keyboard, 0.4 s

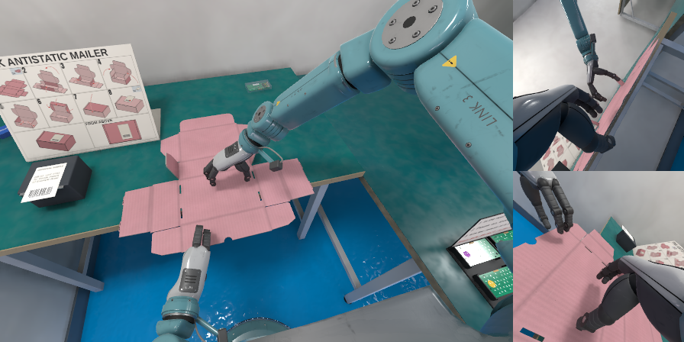R -75 503 367, -3 100 6, -99 -2 -13, 80, tips 15 -1 124, 21 94 126, 4 94 125. L -135 530 187, -18 70 70, -20 67 -72, 49, tips 15 -15 124, 21 -79 126, 4 -80 125. Base. Head -14 52. Camera 547, 0 78 62, 100 0 0

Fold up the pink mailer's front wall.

R> f34 s1 q1 x1 L> a8 f5 w30
